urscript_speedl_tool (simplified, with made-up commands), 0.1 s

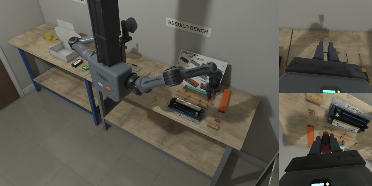R 491 1080 1155, 9 97 24, -99 7 8, 31. L -163 1123 1913, 53 64 56, 72 0 -69, 18. Base. Camera 1316, -1 67 74, 100 2 0

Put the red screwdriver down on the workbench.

right: speedl(in_tool([0.078, -0.054, 0.012, 0.17, -0.30, -1.67]), a=5)
right: rq_move(196)
left: speedl(in_tool([0.000, 0.000, 0.000, 0.00, 0.00, 0.00]), a=5)
left: rq_move(205)
set_base([0.000, 0.000, 0.00])
